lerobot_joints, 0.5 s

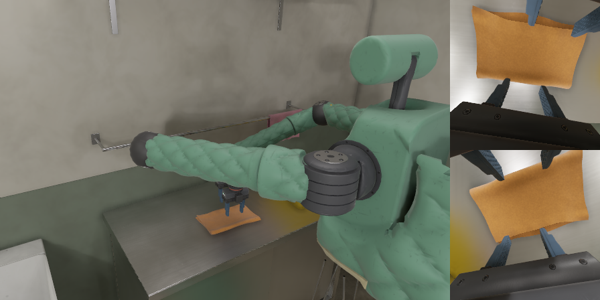R joints 83 27 -110 91 87 -69 -99, 790 -50 80, -9 -1 -100, 27 96 -3, 60. L joints 88 25 -119 107 75 -61 71, 683 2 81, 4 -2 -100, -27 -96 1, 60. Torso joints 920. Base. Camera -270 881 948, 70 -59 -40, -64 -77 3
{"right_j1.pos": 83.3, "right_j2.pos": 26.8, "right_j3.pos": -109.7, "right_j4.pos": 91.0, "right_j5.pos": 86.6, "right_j6.pos": -69.3, "right_j7.pos": -99.0, "right_grip.pos": 55, "left_j1.pos": 88.4, "left_j2.pos": 25.1, "left_j3.pos": -118.6, "left_j4.pos": 107.1, "left_j5.pos": 75.0, "left_j6.pos": -61.0, "left_j7.pos": 71.1, "left_grip.pos": 55, "t1.pos": 920.4, "forward.pos": 0.0, "left.pos": 0.0, "turn_left.pos": 0.0}

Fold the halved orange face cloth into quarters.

{"right_j1.pos": 82.7, "right_j2.pos": 24.9, "right_j3.pos": -109.1, "right_j4.pos": 90.3, "right_j5.pos": 85.6, "right_j6.pos": -68.4, "right_j7.pos": -105.0, "right_grip.pos": 59, "left_j1.pos": 87.8, "left_j2.pos": 24.5, "left_j3.pos": -118.5, "left_j4.pos": 108.4, "left_j5.pos": 71.8, "left_j6.pos": -62.2, "left_j7.pos": 81.6, "left_grip.pos": 59, "t1.pos": 919.6, "forward.pos": 0.0, "left.pos": 0.0, "turn_left.pos": 0.0}
